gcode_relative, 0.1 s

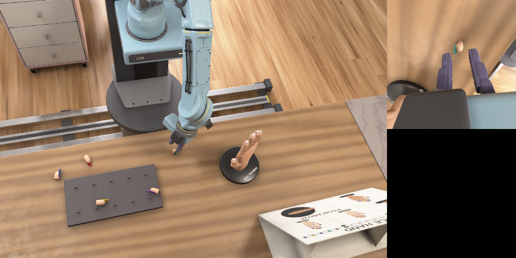R 630 5 63, 13 -23 -96, -86 -50 0, 24. Base. Camera 1141 -174 1129, -46 20 -87, 23 97 10

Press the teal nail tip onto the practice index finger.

G91 G1 X-0.6 Y0.2 Z-2.1
